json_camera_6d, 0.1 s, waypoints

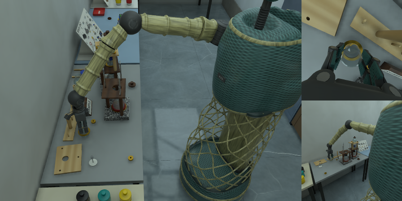R -399 155 1502, -3 73 69, -30 -66 69, 53. Base. Camera 1972, 2 -72 -69
{"arm": {"position": [-0.399, 0.155, 1.502], "rotation": [-0.952, 0.189, -0.240, -0.304, -0.660, 0.687], "gripper": 0.053}, "base": [0.000, 0.000, 0.000]}

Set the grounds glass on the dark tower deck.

{"arm": {"position": [-0.399, 0.155, 1.502], "rotation": [-0.951, 0.199, -0.235, -0.307, -0.659, 0.686], "gripper": 0.042}, "base": [0.000, 0.000, 0.000]}
